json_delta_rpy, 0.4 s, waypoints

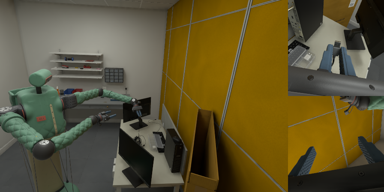R 441 493 546, 15 99 5, -99 15 0, 90. L 486 856 415, 79 -34 -51, -40 -92 0, 15. Camera 1577 -396 1236, -60 73 -33, 76 65 4

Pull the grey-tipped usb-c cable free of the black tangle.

{"right": {"position": {"x": 13.0, "y": 30.6, "z": -2.4}, "rotation": {"roll": 0.9, "pitch": 0.1, "yaw": -0.4}, "grip": 0.72}, "left": {"position": {"x": 2.0, "y": -28.1, "z": 48.6}, "rotation": {"roll": -1.5, "pitch": -3.2, "yaw": -5.1}, "grip": 0.00}}
